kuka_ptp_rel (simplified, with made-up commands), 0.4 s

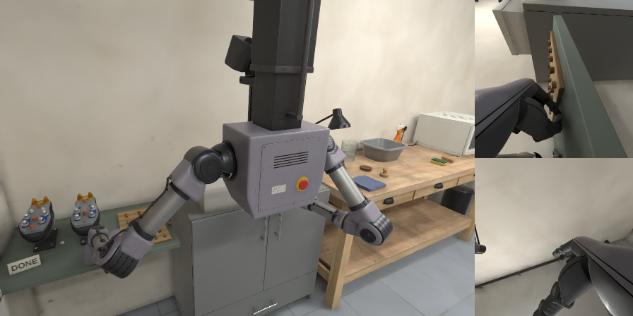R joints -47 18 140 42 64 -153, 237 -423 385, 2 -73 68, 82 40 41, 96, tips 15 -12 123, 26 105 124, 5 106 125, -16 106 122, -40 102 103. L joints -9 47 80 125 -33 -145, 484 479 15, 80 17 -58, -33 92 -19, 1, tips 14 -34 124, 21 -58 126, 5 -44 69, -11 -40 61, -27 -38 56. Torso joints 476. Base. Camera -663 490 813, 83 -45 -34, -47 -88 3

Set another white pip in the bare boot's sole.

L: PTP_REL {A1 -2.53, A2 2.39, A3 4.38, A4 0.95, A5 2.33, A6 2.86}
L: GRIP(0.0)
L: SET_thumb({thumb_x 0.5, thumb_y 1.0, thumb_z 0.7})
L: SET_index({index_x 0.0, index_y -1.4, index_z 0.9})
L: SET_middle({middle_x 0.0, middle_y -0.1, middle_z -1.3})
L: SET_ring({ring_x 0.0, ring_y -0.5, ring_z -0.9})
L: SET_little({little_x -0.1, little_y -0.5, little_z -1.4})
